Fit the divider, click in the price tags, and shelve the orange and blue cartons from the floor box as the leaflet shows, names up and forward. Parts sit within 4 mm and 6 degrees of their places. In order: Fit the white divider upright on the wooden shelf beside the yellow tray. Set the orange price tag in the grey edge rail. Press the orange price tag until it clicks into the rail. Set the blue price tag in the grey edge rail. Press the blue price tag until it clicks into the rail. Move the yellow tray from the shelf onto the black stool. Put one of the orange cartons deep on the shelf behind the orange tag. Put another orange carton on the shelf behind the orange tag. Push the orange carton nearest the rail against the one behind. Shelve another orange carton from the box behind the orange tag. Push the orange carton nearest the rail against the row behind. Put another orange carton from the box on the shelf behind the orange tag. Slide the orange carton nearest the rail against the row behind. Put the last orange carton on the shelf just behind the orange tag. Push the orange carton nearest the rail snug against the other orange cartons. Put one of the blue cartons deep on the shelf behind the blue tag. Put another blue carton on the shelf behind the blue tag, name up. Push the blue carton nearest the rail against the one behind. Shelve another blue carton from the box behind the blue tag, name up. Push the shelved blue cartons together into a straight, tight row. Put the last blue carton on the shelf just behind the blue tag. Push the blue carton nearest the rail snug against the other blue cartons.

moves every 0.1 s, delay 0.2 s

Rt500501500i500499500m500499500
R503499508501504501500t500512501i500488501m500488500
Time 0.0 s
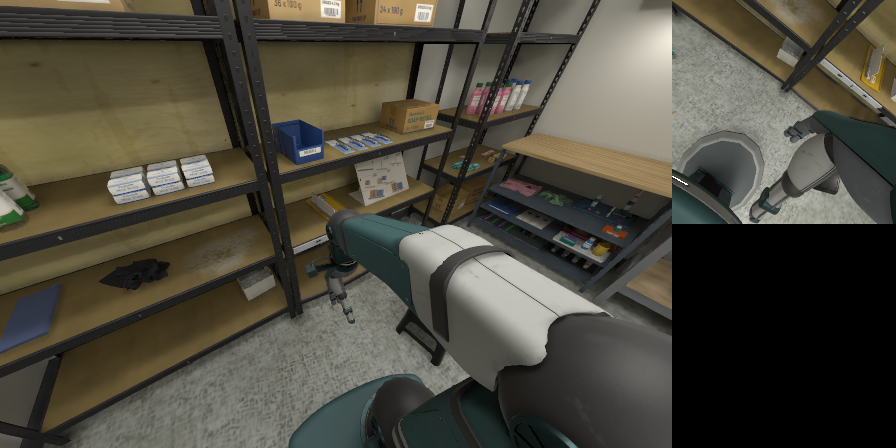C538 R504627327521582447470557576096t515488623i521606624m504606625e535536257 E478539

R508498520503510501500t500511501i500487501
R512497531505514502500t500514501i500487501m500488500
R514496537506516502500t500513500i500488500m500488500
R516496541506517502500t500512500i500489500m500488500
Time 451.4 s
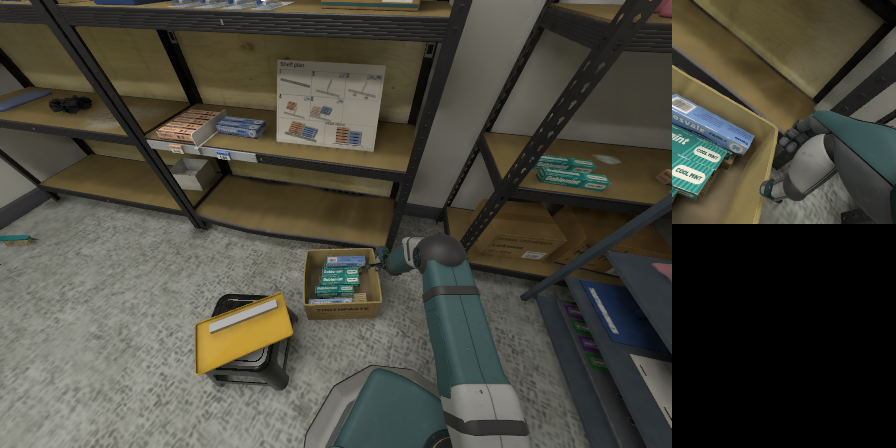C549 R552723386489599509518493598058t515511624i521583625m504584626e556594313 E535549

R545497470499509500500
R546498471499510500500
R546499472500510500500
R547500473500510499500
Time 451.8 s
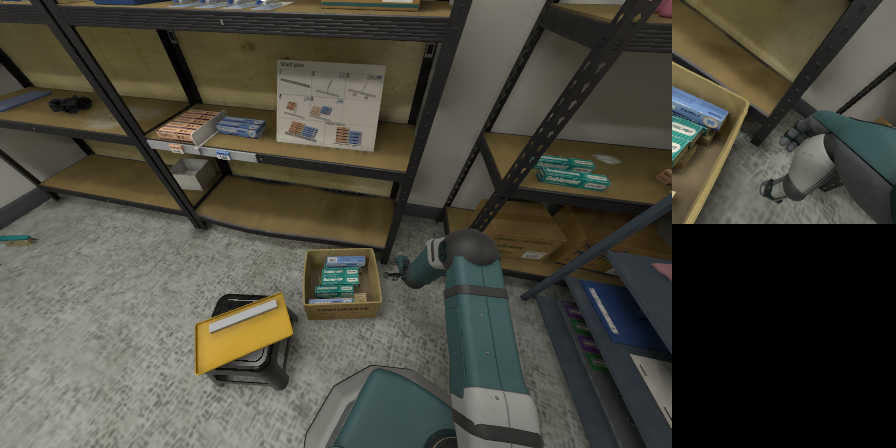C549 R573721372490599511533493594058t515511624i521583625m504584626e567588310 E535549

R548503474499510499500
R548504475499511500500
R549506475500511500500
R549507476500511500500
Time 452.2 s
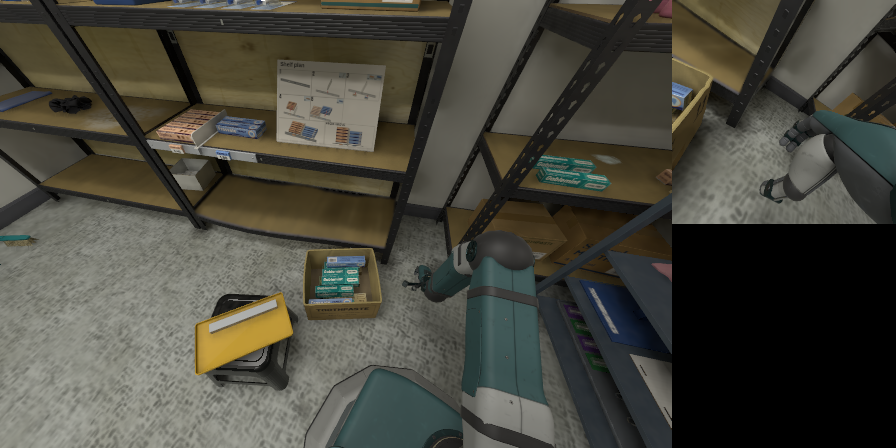C549 R593722361492599512547493588058t515511624i521583625m504584626e579587306 E535549

R549508477500511500500
R550508478500511500500
R550509478500511499500
R548509479500510499500
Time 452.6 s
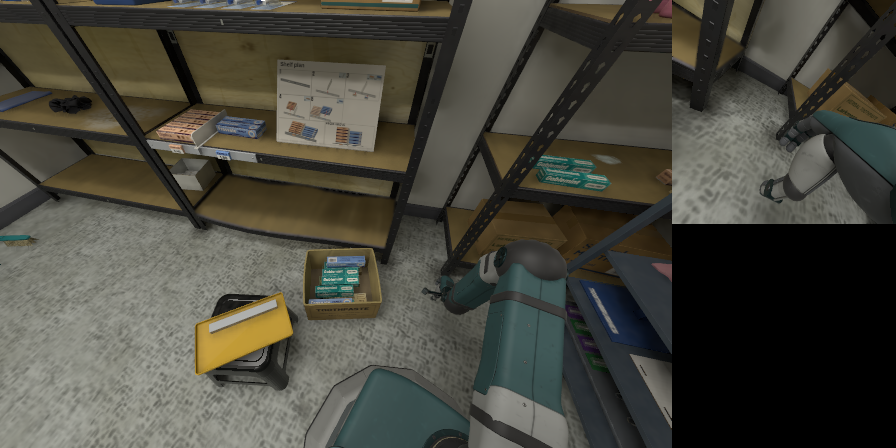C549 R613725351494599513561493579058t515511624i521583625m504584626e592590301 E535549

R541507482500509500500
R533506485500507500500
R519504490500504500500
R508501496
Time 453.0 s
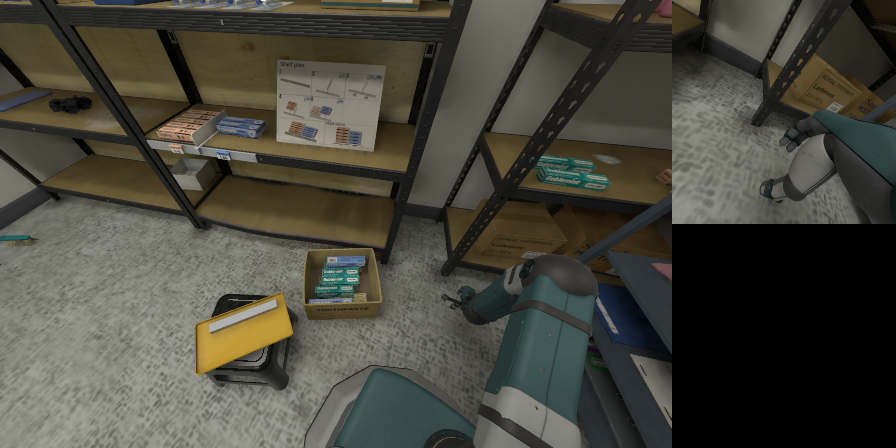C549 R629728344496599514571493571058t515511624i521583625m504584626e602594296 E535549

hold
hold
B500500501
B500500511
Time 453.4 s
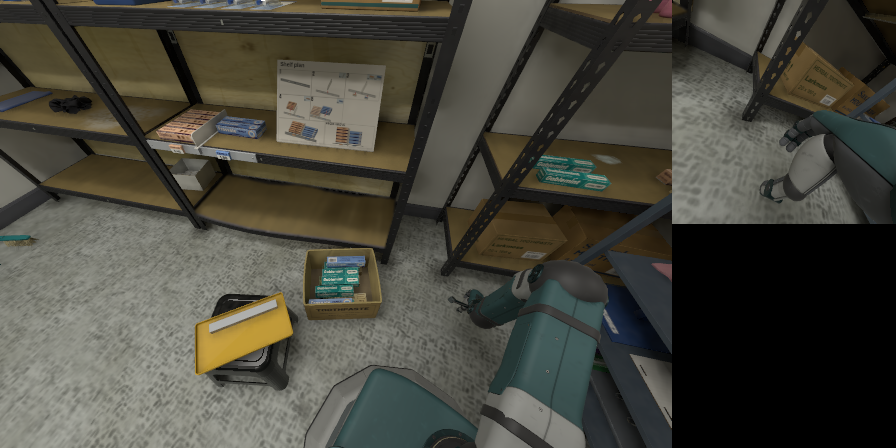C549 R632729343497599514572493569058t515511624i521583625m504584626e603594296 E535549

B500500528
R499499501 B500500546
B500500556
R499500500 B500500556
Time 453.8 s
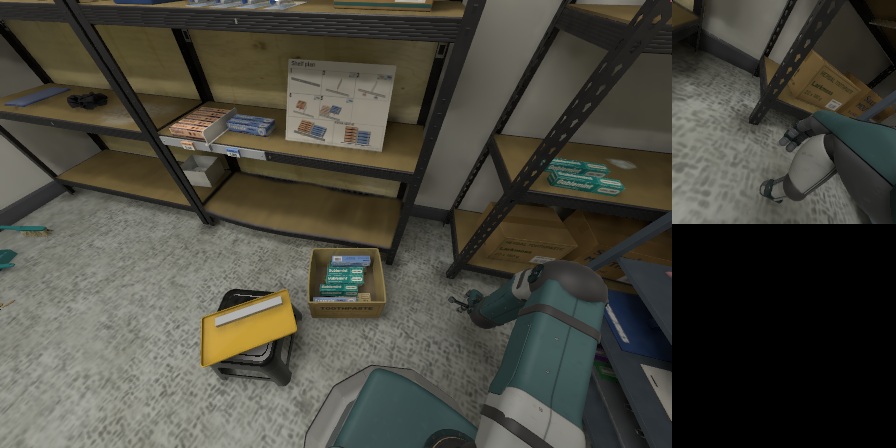C549 R632729343497599514572493569058t515511624i521583625m504584626e602594296 E535549

B500500547
R500500500 B500500531
R501500500
R501500500
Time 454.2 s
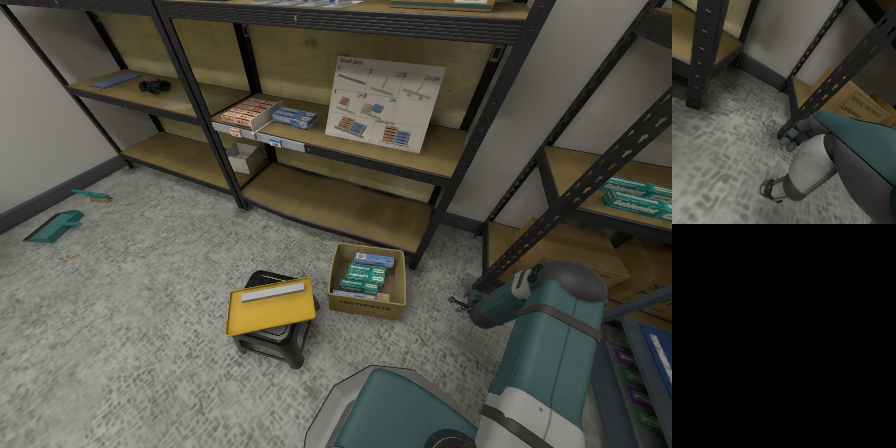C549 R632729343497599514572493569058t515511624i521583625m504584626e603594296 E535549

hold
hold
hold
R486496507500497500500
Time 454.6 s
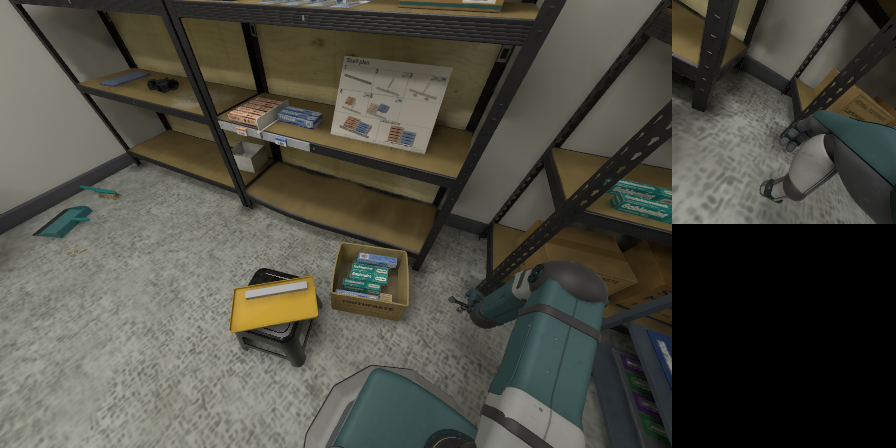C549 R632729343497599514572493569058t515511624i521583625m504584626e603594296 E535549

R472492514500493500500
R462489520500491500500
R456489524500490500500
R453490528500489500500
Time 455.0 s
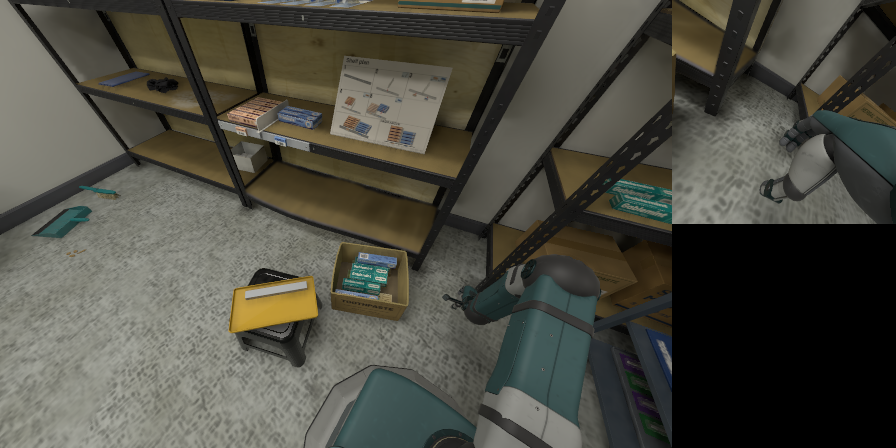C549 R622726348496599513566493575058t515511624i521583625m504584626e597591299 E535549

R453492530500489500500
R454493532500489500500
R455495534500489500500
R457498536500490500500
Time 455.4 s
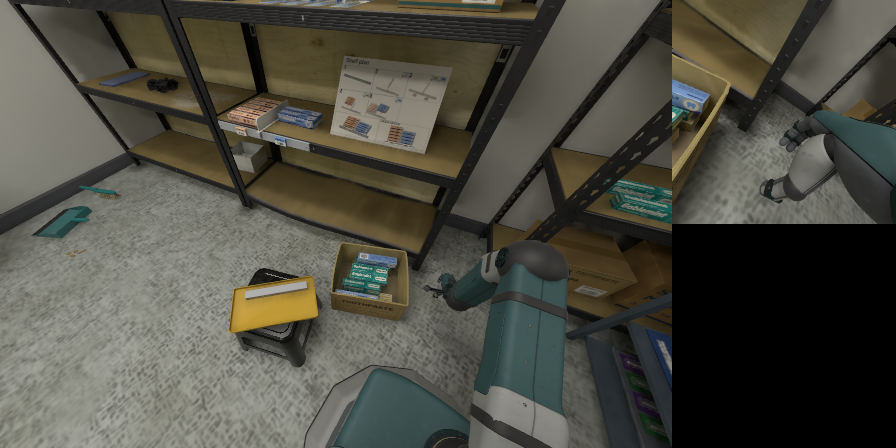C549 R603722360494599512553493585058t515511624i521583625m504584626e584588305 E535549

R458500538500490500500
R460502540500491500500
R462504541500492500500
R464505543500492500500
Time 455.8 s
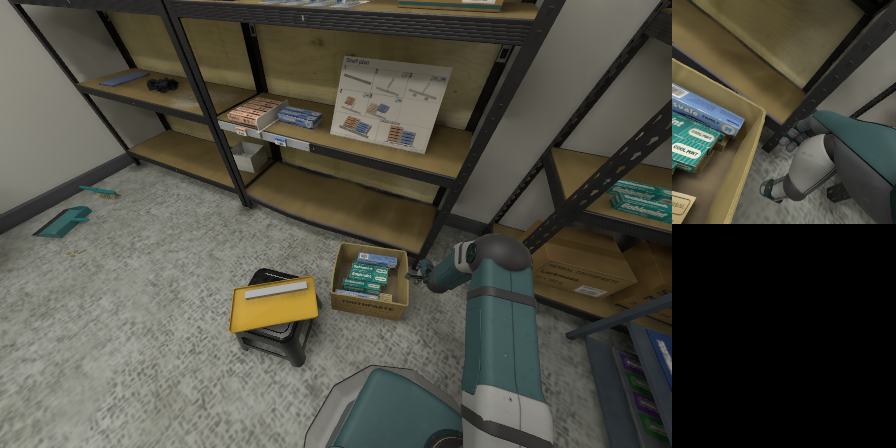C549 R586722376492599511539493592058t515511624i521583625m504584626e573591310 E535549

R466507543500493500500
R467508543501493500500
R467508544501494500500
R467507543501494500500
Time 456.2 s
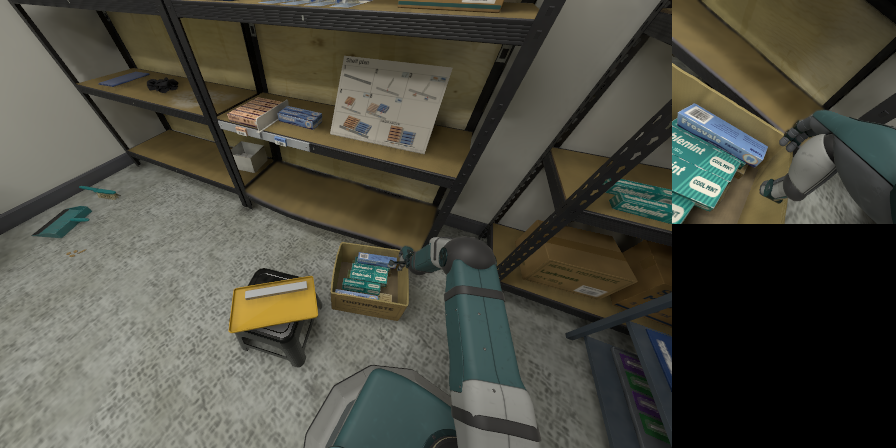C549 R571725395491599510529493596058t515511624i521583625m504584626e565601314 E535549

R468507542501494500500
R473507536501495500500
R479506528500497500500
R488502516
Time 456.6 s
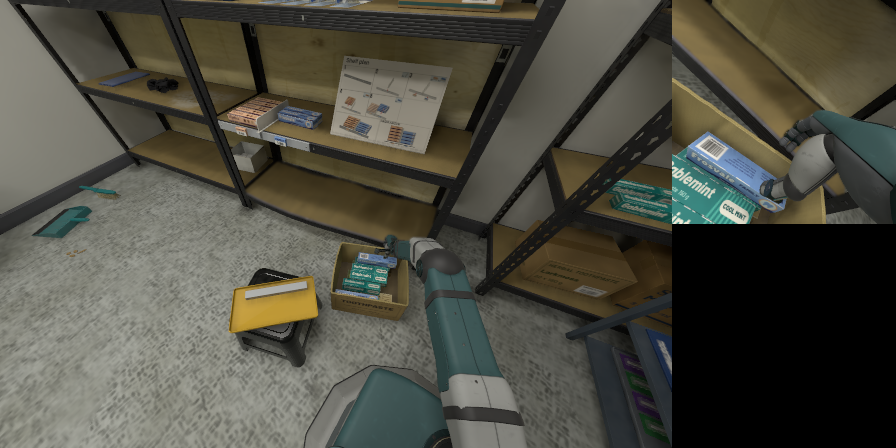C549 R558728412490599509520493598058t515511624i521583625m504584626e558617316 E535549

R496501506501500500500
R500500501501500500500
hold
hold
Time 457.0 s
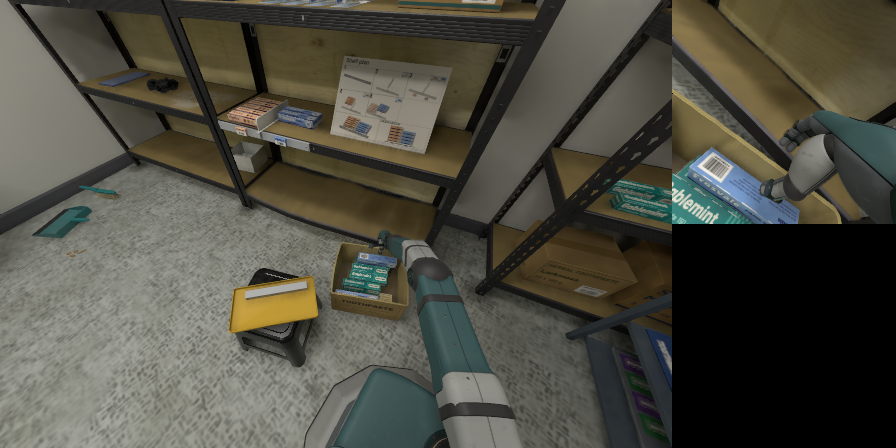C549 R555729416490599509519493598058t515511624i521583625m504584626e556622316 E535549

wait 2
R485500495502496498500
R470500491503491497500
R459499488503488495500
R455500486504487495500
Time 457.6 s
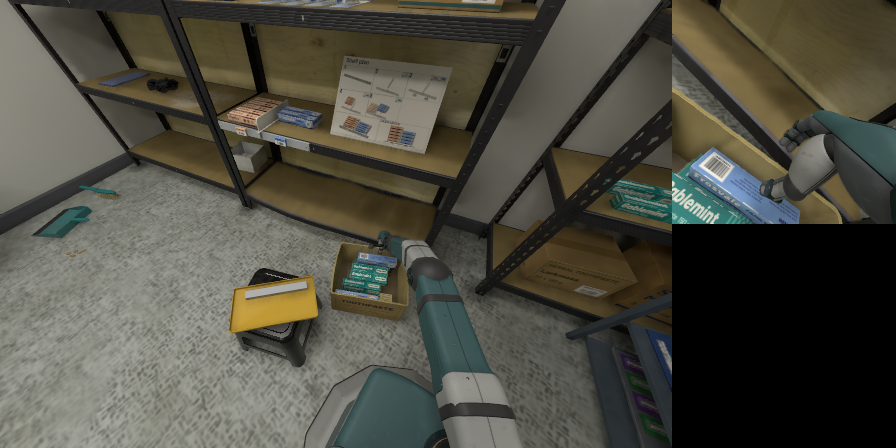C549 R551729415491599510515491599058t515511624i521583625m504584626e553619316 E535549

R452502485505487495500
R454506486504487495500
R465521489503490496500
R479536493502494498500
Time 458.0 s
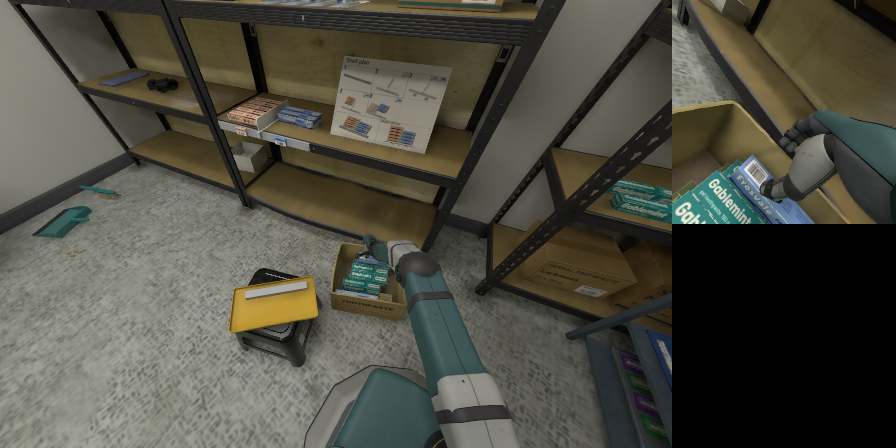C549 R530730409497599516492484598058t515511624i521583625m504584626e544616316 E535549

R490542497
R496538499
R499533499
R500527500
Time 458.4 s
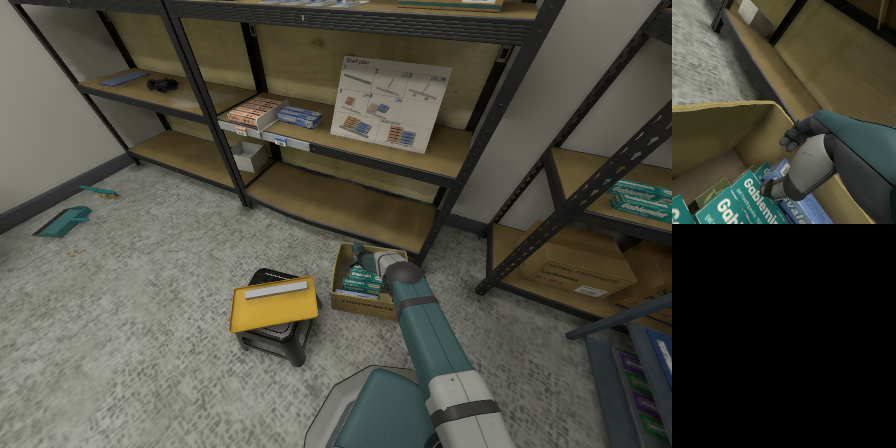C549 R525744407498599517487483598058t515511624i521583625m504584626e541632314 E535549

R505519499500501500500
R511511497500502500500
R514504495501502500500
R516501493501502500500
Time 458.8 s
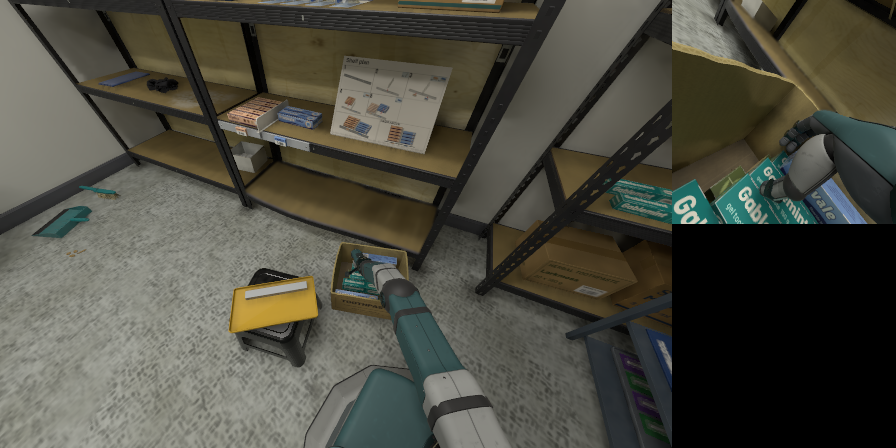C549 R527755406498599517488483598058t515511624i521583625m505584626e542642311 E535549

R517500493500503500500m499499500
R517500493500503500500
R514499492500502500500
R510497491
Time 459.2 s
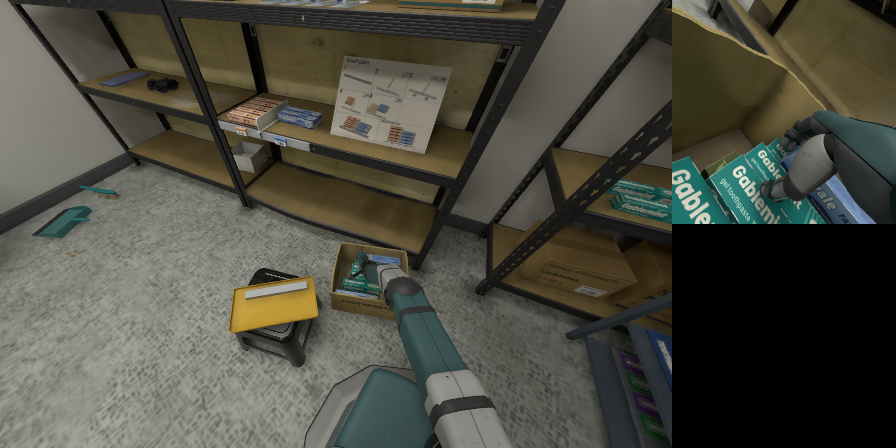C549 R533755404498598518491482598058t515510624i521583625m504584626e545639313 E535549

R507496489499501500500m498497499
R504496487m498496499
R502498484
R502499481m497496499
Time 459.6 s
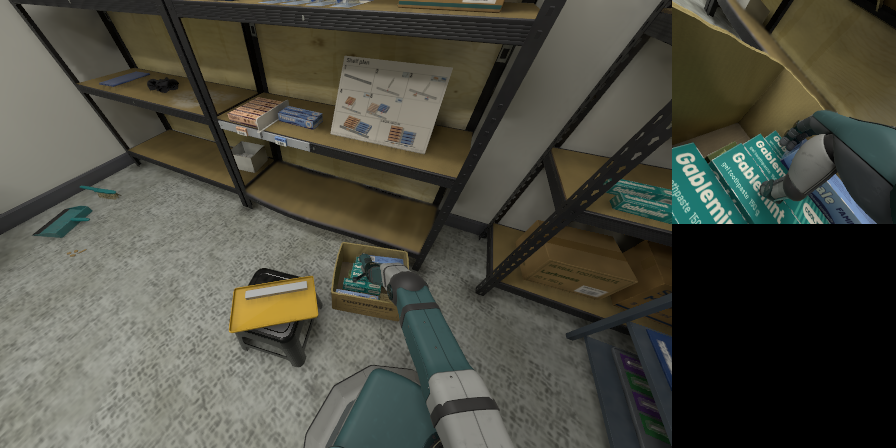C549 R535754399499598517492483598059t515510624i521583625m505585625e545633314 E535549

R502501480500500500500m497496499
R502501480
R503502480
R502502482
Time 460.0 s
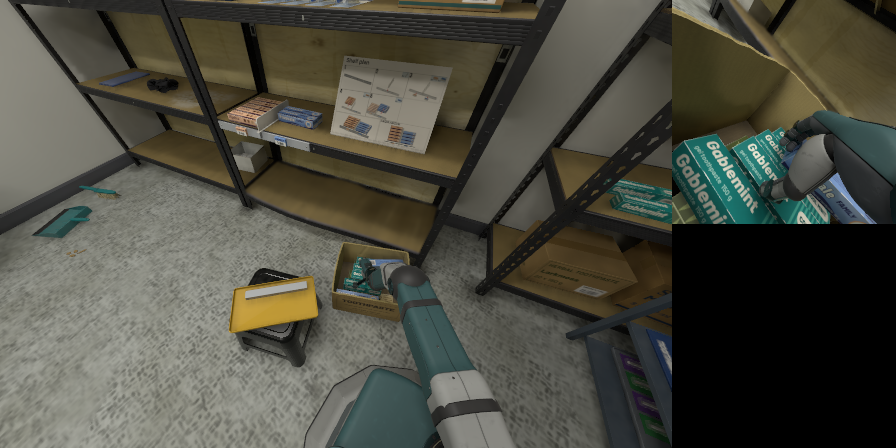C549 R534754390499598517491483598058t515510624i521583625m505583625e545628315 E535549

R499502489500500501500m497498500
R495501497
R492501501499499500500m498499501
R491499502
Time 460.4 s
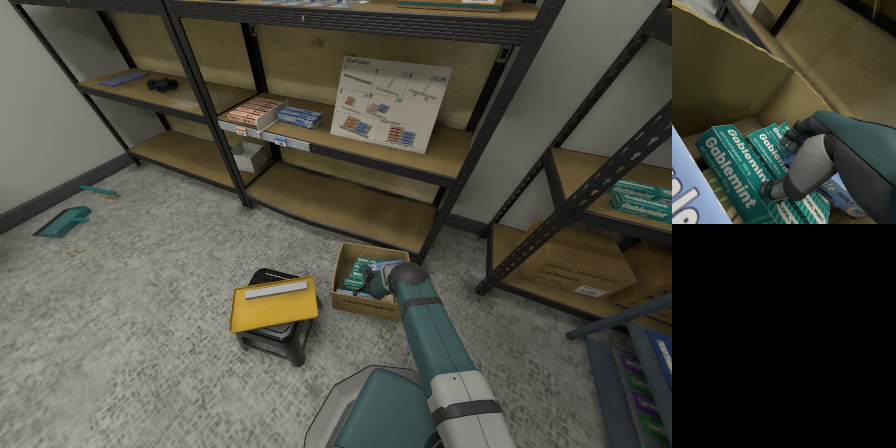C549 R533755386498598518490482598057t515510624i521583625m503581625e544627315 E535549

R493487501500499500500m501502500
R498474502m502502500
R509468507501500498500
R520470511500499496500
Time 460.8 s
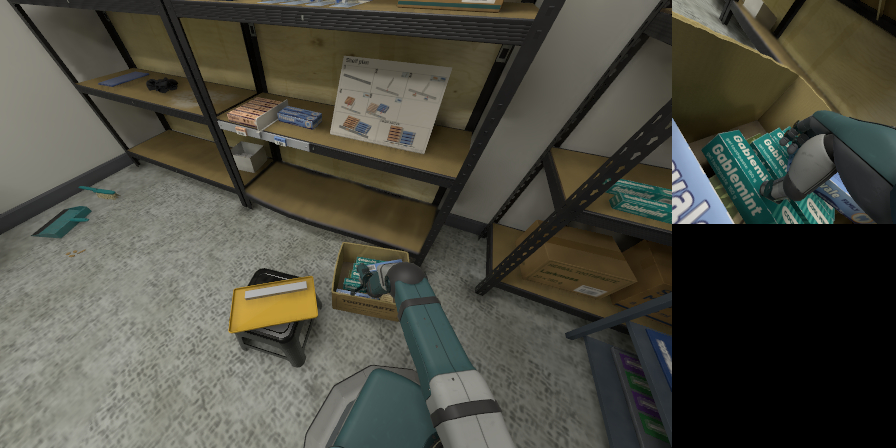C549 R530751386498598517489483598057t515510624i521583625m502582625e542621315 E535549

R530473516500499493500
R537476520500499492500
R541477522500499491500
R541478521500499491500
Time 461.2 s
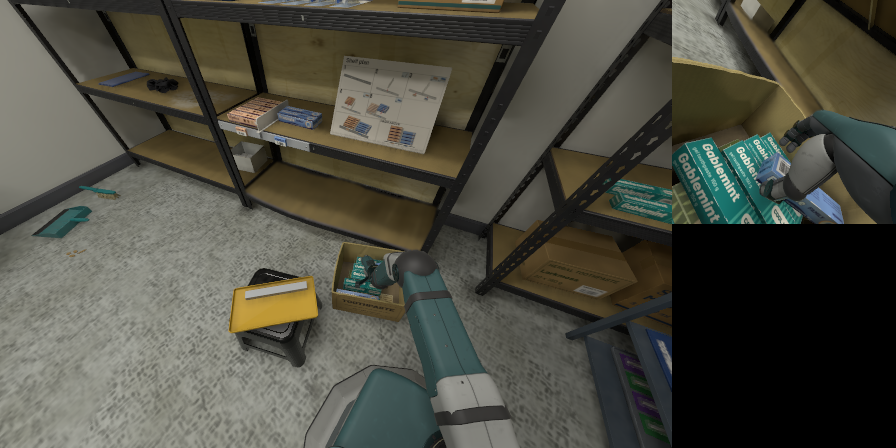C549 R543738393507598518486483598058t515510624i521583625m504583625e548612316 E535549

R535481517499499493500
R527485514499499494500
R516492508
hold
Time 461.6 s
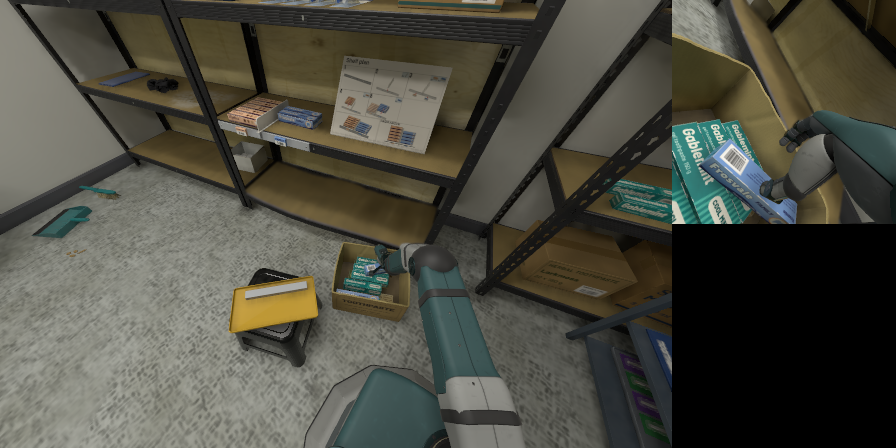C549 R556730400516597517483486597058t515510624i521583625m504583625e555608316 E535549

hold
hold
hold
R501515499497500500500t500505500i500495500m500495500
R501530498494500500500t500504500i500497500m500499500
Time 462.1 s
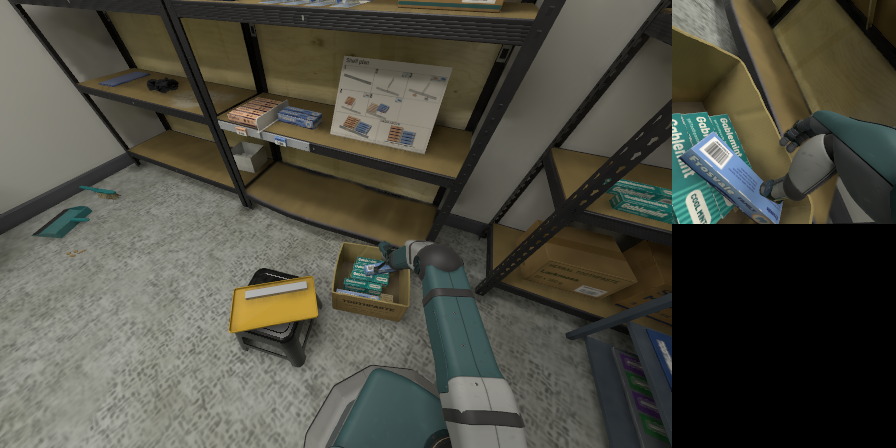C549 R559729401518597517482486597058t515510624i521583625m504583625e556608316 E535549

R502536498494500500500t500504500i500496500m500496500
R502533498495500500500t500504500i500497500m500498500
R501527498496500500500t500499500i500500501m501500500
R500520499t500505500i500497500m500498500
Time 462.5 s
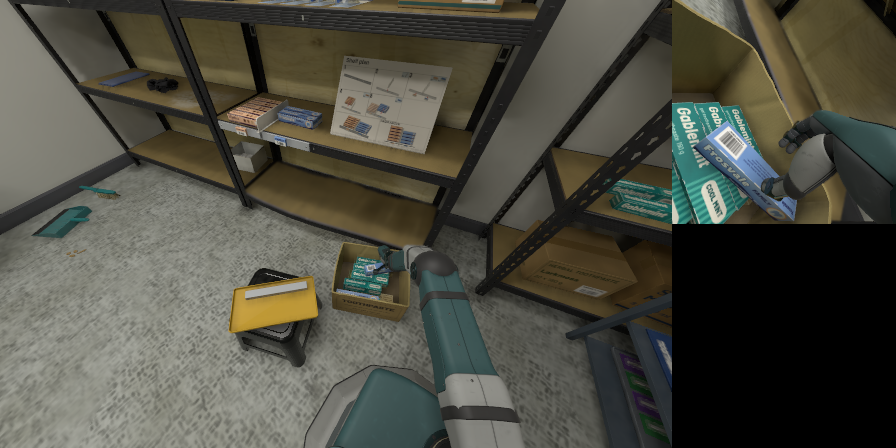C549 R560741400518598509482494598050t515514624i521579625m504580625e557621316 E535549

R500518500t499500500i501500500m500499500
R500517500t499500500i500499500m500499500
R499510500t500498500i500501500
R499503500
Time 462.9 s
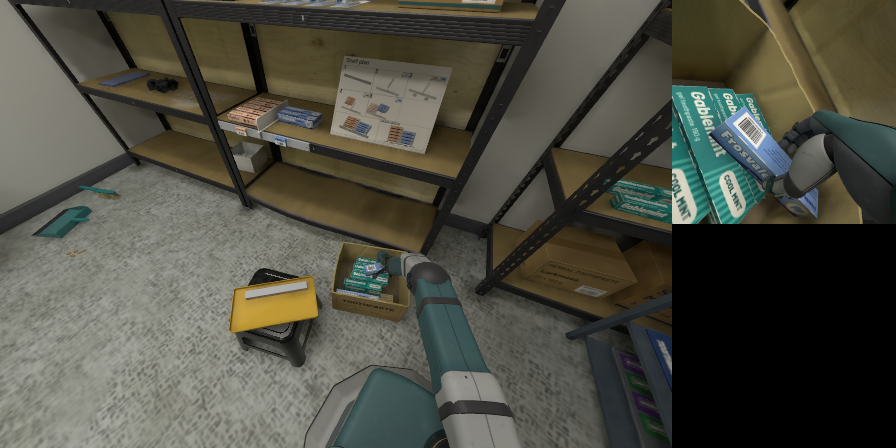C549 R560751399518598507482497598047t515516624i521578625m504578625e557630315 E535549

hold
Rt500505500i500495500m500495500
hold
Rt500505500i500495500m500495500
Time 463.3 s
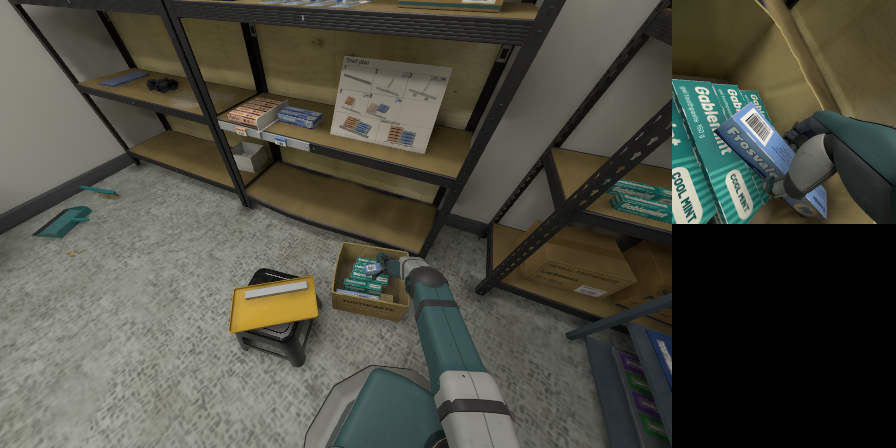C549 R560752399518598507482496598047t515516625i521577625m504577625e556631315 E535549

Rt500505500i500495500m500495500
Rt500504500i499500500m499500500
Rt500501500i500499500m500499500
Rt501506499i500496499m500498499
Rt501511497i500492498m500495498
Rt501513497i500491498m500495498
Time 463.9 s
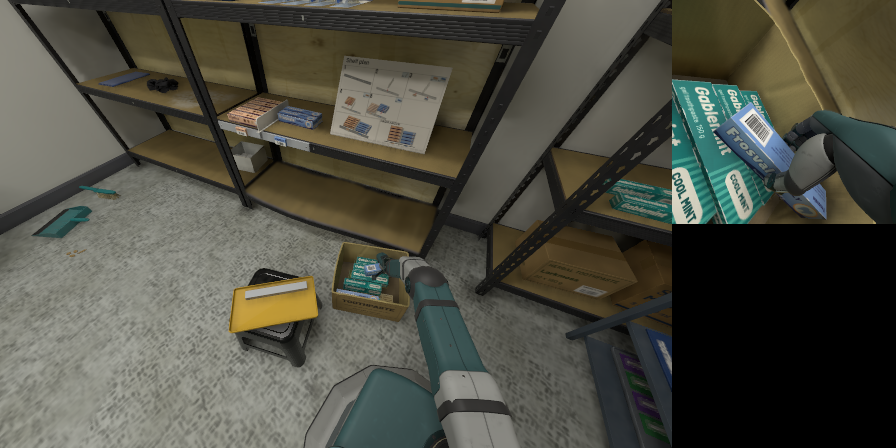C549 R560752399518598507482496598035t515522624i521572625m504572625e556631315 E535549

Rt501513497i500491498m500494498
Rm500494499
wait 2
R497490500
R494478500500499500500
R492466499
R493458497500499500500
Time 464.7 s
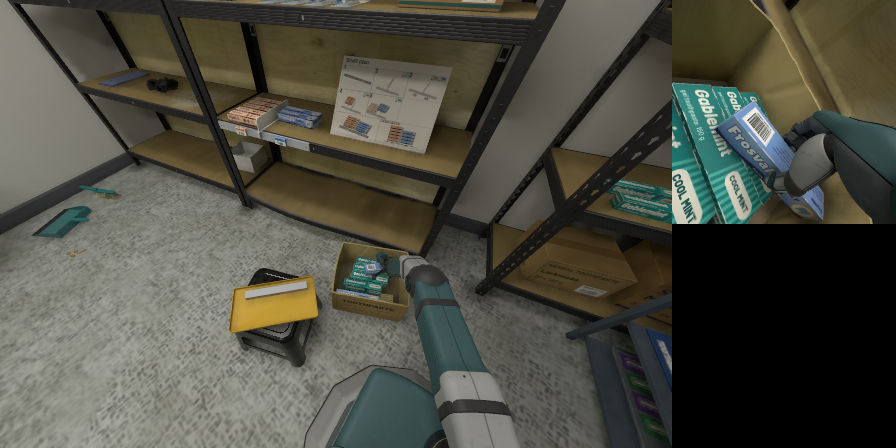C549 R558748399518598507481496598035t515522624i521572625m504572625e556626315 E535549

R495450497
R496446498499499500500
R493446497499498500500
R488447495498497499500
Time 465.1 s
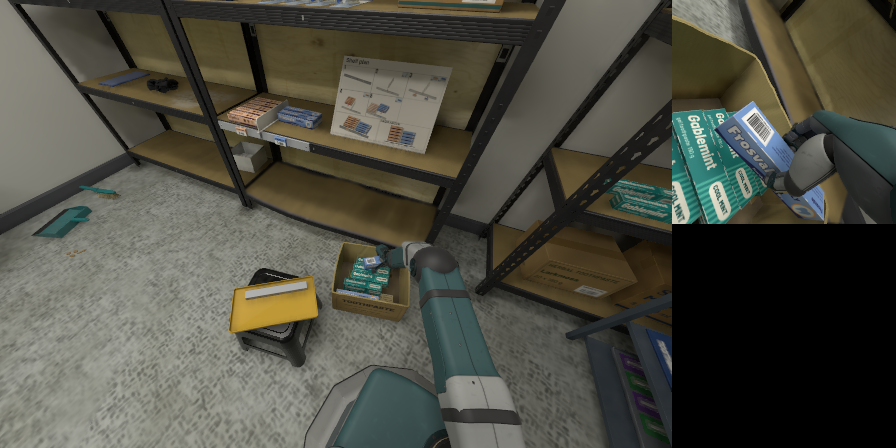C549 R556725398518598508480496598035t515522624i521572625m504572625e555605315 E535549

R480450492497495499500
R473453490496493499500
R468455490496492498500
R467457489495492498500
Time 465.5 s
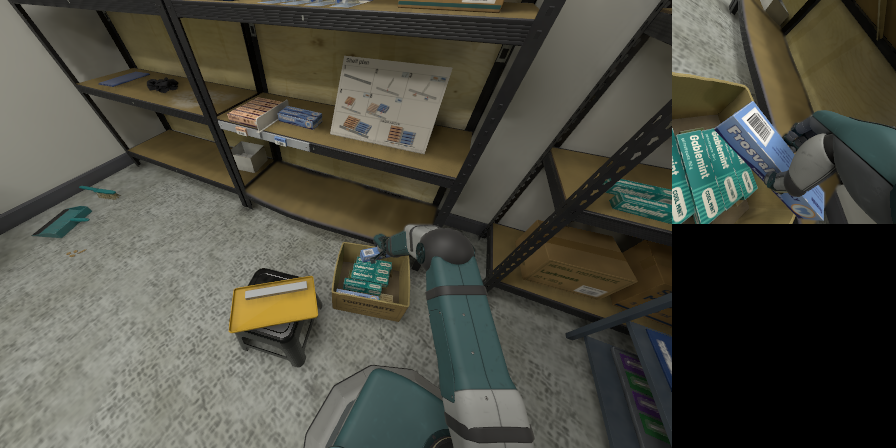C549 R546705394519598505472500596035t515522624i521572625m504572625e551586310 E535549

R466458489495492498500
R465457489496491498500
R465457489496491498500
R465457488495491498500t499513498
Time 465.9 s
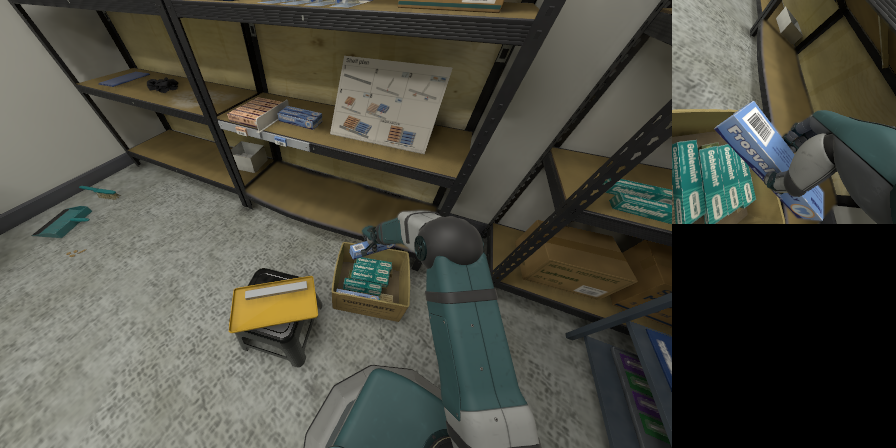C549 R532687390521598502460507591035t515522624i521572625m504572625e544571303 E535549

R465457488495491498500
R466456488496491498500
R467456487496491498500
R467457485496491498500
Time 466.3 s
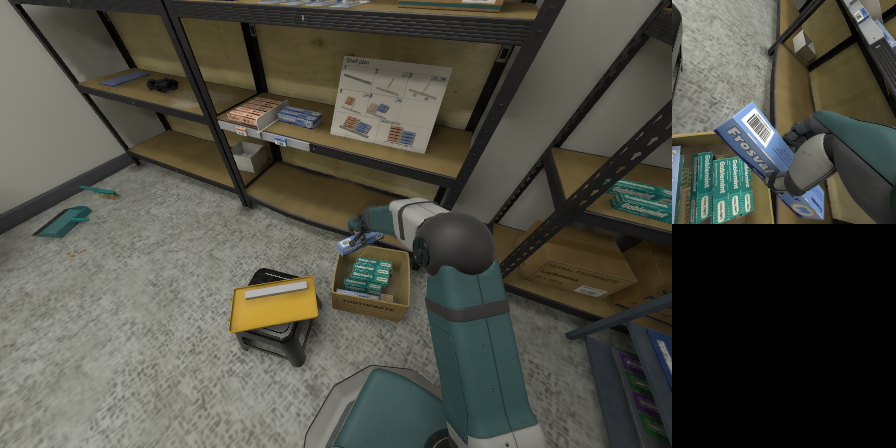C549 R518668384525597499449514585035t514522625i521571625m504572625e539561294 E535549

R468457484496491498500
R469457484496491498500
R469456483496491498500
R470456482496491498500
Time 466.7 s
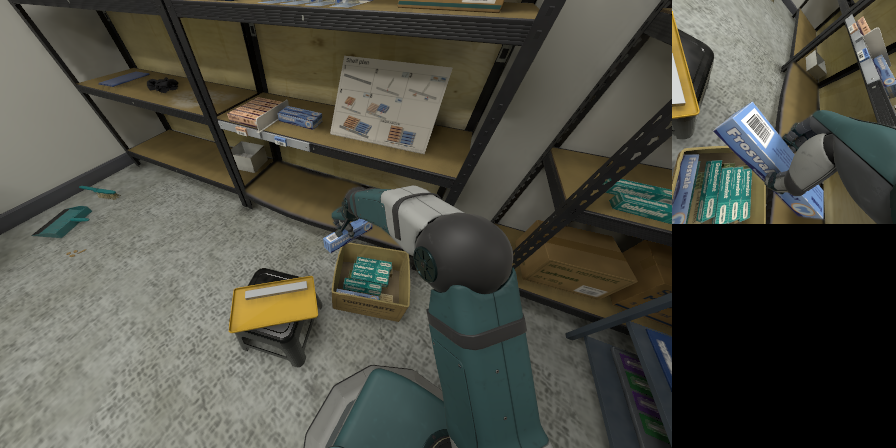C549 R506652378528596498440519577035t514522625i521571625m504572625e535553285 E535549

R471456481496491497500
R471457481496491497500
R471457480496491498500
R472456479497491497500
